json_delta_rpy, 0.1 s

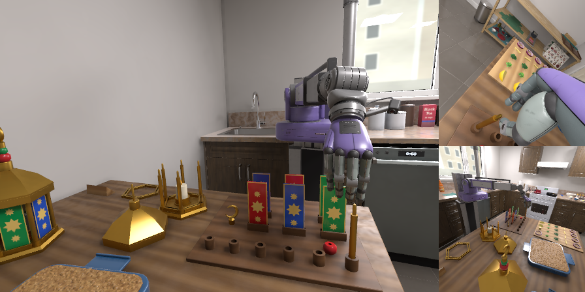R 754 342 1023, 0 0 -100, 97 26 0, 21, tips 15 30 122, 21 66 123, 4 66 123, -13 66 119, -28 68 108. Base. Camera 1231 412 1200, -76 -62 -19, -62 78 -6

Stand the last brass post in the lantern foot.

{"arm": {"position": {"x": -0.2, "y": -0.7, "z": -11.2}}}
